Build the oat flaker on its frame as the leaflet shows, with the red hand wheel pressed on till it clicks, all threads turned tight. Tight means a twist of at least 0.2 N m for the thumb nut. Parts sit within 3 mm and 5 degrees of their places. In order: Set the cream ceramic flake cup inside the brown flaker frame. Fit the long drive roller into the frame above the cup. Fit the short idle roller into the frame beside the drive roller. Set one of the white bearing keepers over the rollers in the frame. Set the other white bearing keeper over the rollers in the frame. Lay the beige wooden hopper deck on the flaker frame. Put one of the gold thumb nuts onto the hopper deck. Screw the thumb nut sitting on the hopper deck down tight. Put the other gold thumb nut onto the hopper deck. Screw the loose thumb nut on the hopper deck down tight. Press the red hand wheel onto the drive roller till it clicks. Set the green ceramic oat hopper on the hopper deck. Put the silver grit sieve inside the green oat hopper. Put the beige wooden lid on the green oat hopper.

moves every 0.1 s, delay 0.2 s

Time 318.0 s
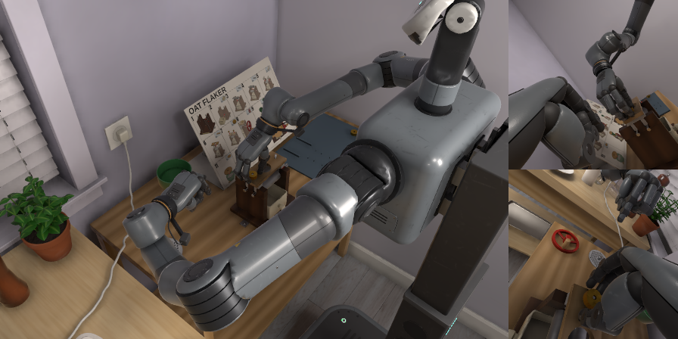C543 R495722480501600501434501425031t517523623i526571624m506570624r487541566e591664533 L462707450533575558463567435000t523456580i524452624m506456575r487460567e478651343

R500499500499451500500
R499498500499461500500
R499498499499481500500
R501499500
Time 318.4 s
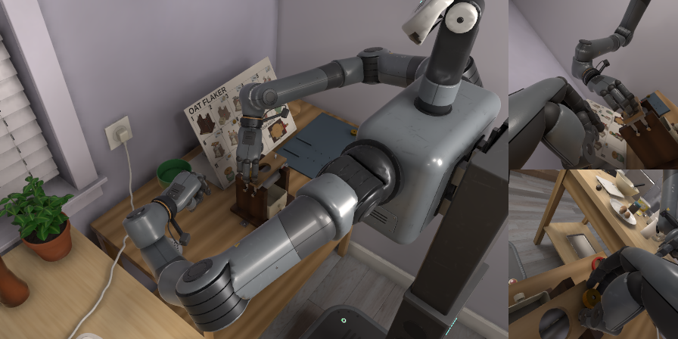C543 R495722481500600499494499400031t517523623i526571624m506570624r487541566e578662528 L462707450533575558463567435000t523456580i524452624m506456575r487460567e478651343

hold
Rt500504500i500496500m500495500
hold
Rt500504500i500496500m500495500
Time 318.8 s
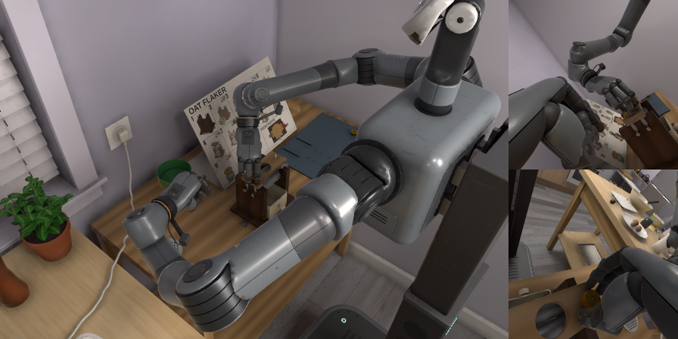C543 R495721481500600499498499400030t517524623i526570624m506570624r487541566e577662527 L462707450533575558463567435000t523456580i524452624m506456575r487460567e478651343

Rt500503500i500496500m500501500
R500500500t500503500i500496500
Rt500503500i500499500
Rt502516495i499493498m500490497r500500499
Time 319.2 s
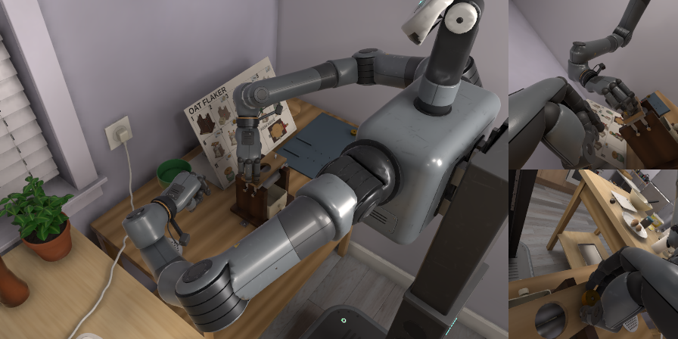C543 R495721480500600499498499400022t517528623i525566625m506568625r487541566e577662527 L462707449533575558463567435000t523456580i524452624m506456575r487460567e478651343

Rt504532487i499484494m500482493r500500497
Rt506542477i498477490m500477489
Rt505536483i498480493m500482492r500500497
R500499499501508500500t504533485i498482494m500483493r500500497
R500499499501522500500t504531486
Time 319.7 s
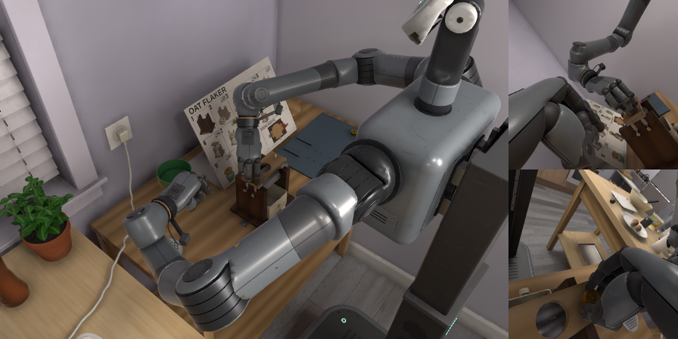C543 R495722481500600499498499400017t517531623i525564624m506565624r487541564e577662527 L462707450533575558463567435000t523456580i524452624m506456575r487460567e478651343

R500500499500532500500t504530487i499483494m500484494r500500497
R500500499500535500500t503524491i499487496m500488495e526499512
R500500499500536500500t503522492i499488496m500489496r500501497
R499500499500536500500
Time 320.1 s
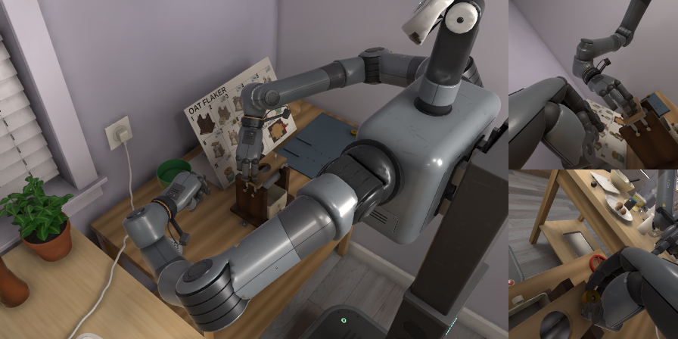C543 R495722480501600500464500407017t517531623i525564624m506565624r487541560e586663532 L462707450533575558463567435000t523456580i524452624m506456575r487460567e478651343

R499500499500536500500r500501498
R499500499499536501500t503522492r500501498
R499500499499536501500
R499500500500536500500
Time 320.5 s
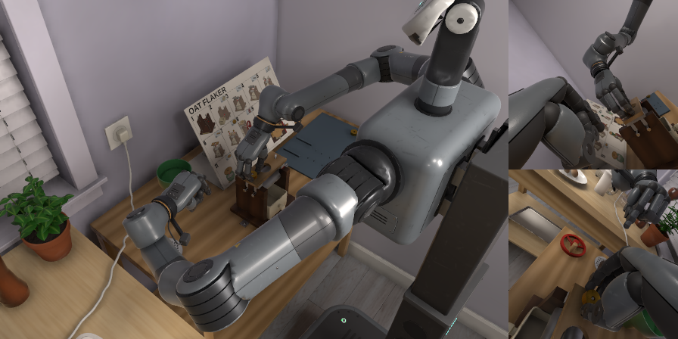C543 R495722480501600500421501439018t517530623i525564624m506564624r487542557e595666533 L462707450533575558463567435000t523456580i524452624m506456575r487460567e478651343

R499500500500536500500t503524491
R499500500500536500500t503525491i499487496m500488495
R498500500500537500500
R499500500501537500500
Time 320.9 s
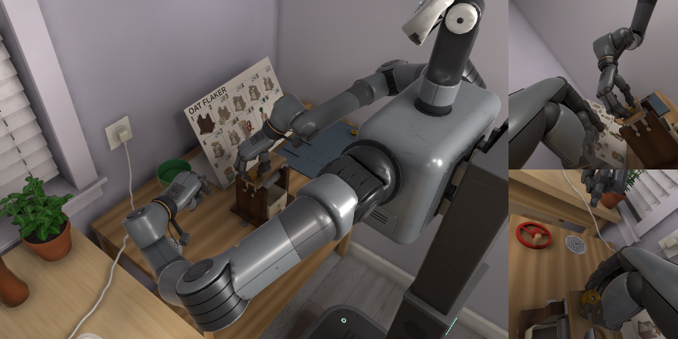C543 R495722480501600499401500488017t516530623i525564624m506564624r486542556e598678527 L462707450533575558463567435000t523456580i524452624m506456575r487460567e478651343

R499500501501528500500
R499500501500514500500
Rt504524491i499489496m500489495
Rt504523492
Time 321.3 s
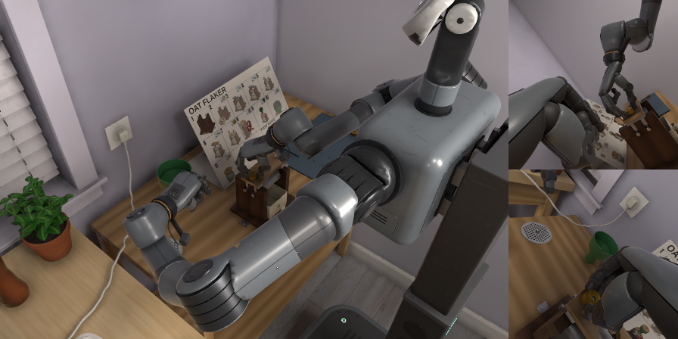C543 R495722480500600499405500532017t516530623i525563624m506564624r486542556e595685520 L462707449533575558463567435000t523456580i524452624m506456575r487460567e478651343

Rt504520493i499491497m500491496
Rt502510498i500495499m500495499
Rt499500500i500499500m500500501
Rt499500500i500501500m500501500
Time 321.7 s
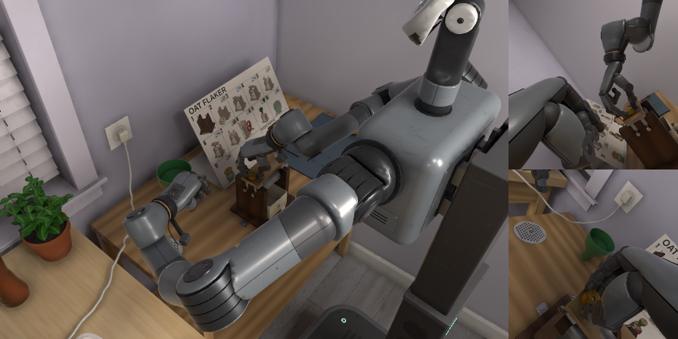C543 R495722480500600499406500534018t517530623i525563624m506564624r486542556e595685520 L462707450533575558463567435000t523456580i524452624m506456575r487460567e478651343

Rt499499500i500502500m500502500
Ri500502500m500502500
Rt500498500i500503500m500503500
R500500500t500495500i500504500m500504500r500499504
Rt501495500r500498506
Rt501498500r500498508
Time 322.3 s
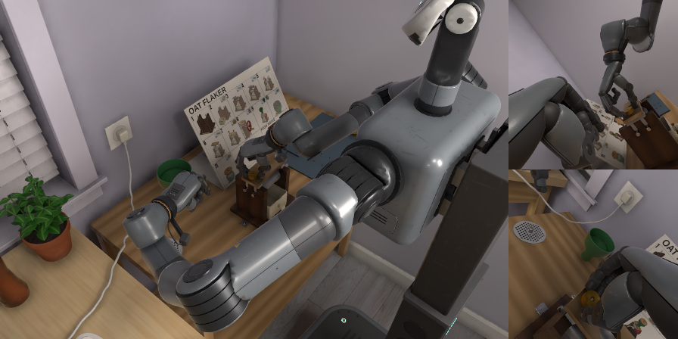C543 R495722480500600499406500534025t516526624i525567625m506568625r486542556e595685520 L462707450533575558463567435000t523456580i524452624m506456575r487460567e478651343

Ri500501500
Ri500501500r500500504
hold
R500500500500489499500
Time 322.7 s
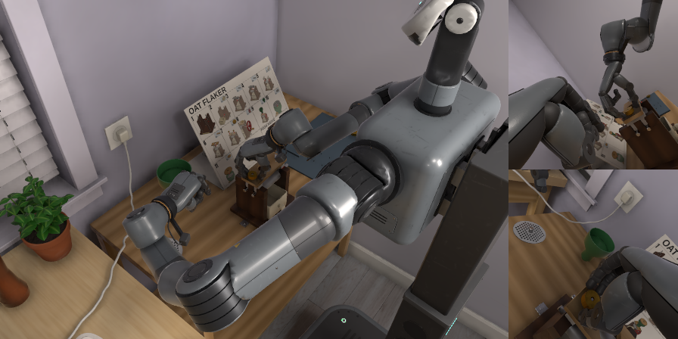C543 R495722480500600499406500534031t517523624i526570625m506570625r487540565e594685520 L462707450533575558463567435000t523456580i524452624m506456575r487460567e478651343

R500500500501471499500r500500501
R501499501500469500500e509478519
R501499501499483501500
hold
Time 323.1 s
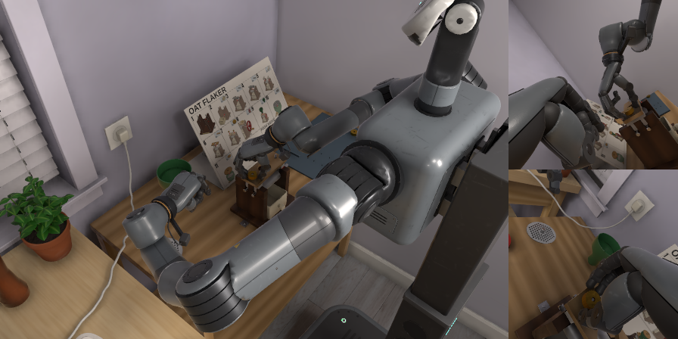C543 R495722480501600500400501508031t517523624i526570625m506570625r487540566e597680525 L462707449533574558463567435000t523456580i524452624m506456575r487460567e478651343

hold
R500500499500500500500t500506500i499495500m500494500
R500500500t500511500i499489500m500489500
Rt501513497i500494499m500494498r500500499
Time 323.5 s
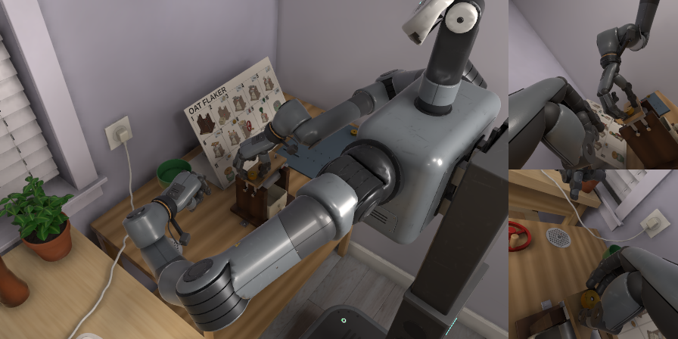C543 R495721480500600499400500499031t517523624i526570625m506570625r487540567e598679526 L462707450533575558463567435000t523456580i524452624m506456575r487460567e478651343

Rt503530489i499488496m500488494r500500497
Rt507545475i498480491m500480488
Rt508548471i498477489m500477487r500500497
R499499500500501500500t508548471i498474489m500475487r500500497
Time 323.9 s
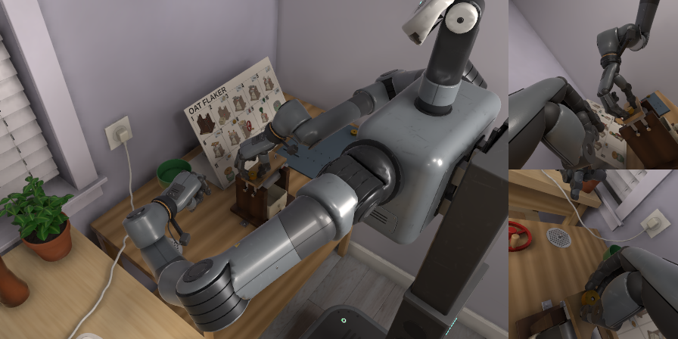C543 R495722480501600499400501499018t517530623i525564624m506564624r487540565e598679526 L462707450533575558463567435000t523456580i524452624m506456575r487460567e478651343

R498499500500504500500r500500497
R498499500500506500500r500500497
R499499500500507500500i498475489r500500497
R499499501500507500500t509547472i498476489
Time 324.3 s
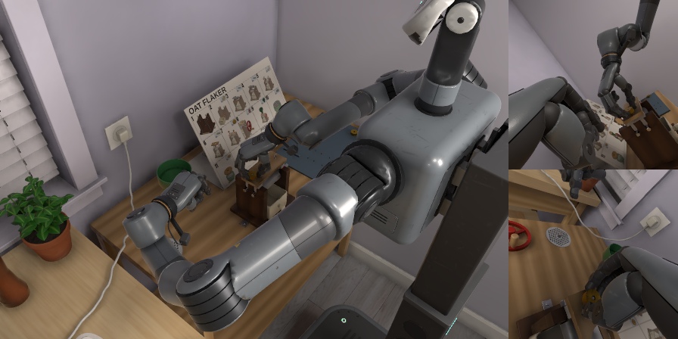C543 R495722480501600499400501503016t516531623i525563624m506564624r487540561e597680525 L462707450533575558463567435000t523456580i524452624m506456575r487460567e478651343

R499499501501507500500t509545474i498477490m500476488r500501498
R499499500501507500500t508544475
R499499500500507500500t508543476i498478491m500477489r500501499
R499499501500506500500r500501499
